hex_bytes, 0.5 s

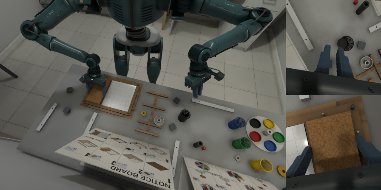R -278 740 394, -11 91 -41, -96 0 27, 89. L 264 570 296, 24 91 -34, -82 1 -57, 14. Base. Camera 775, 1 89 45, 100 -1 0

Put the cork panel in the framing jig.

7F080181C800800800182800800800800800800E06800800800
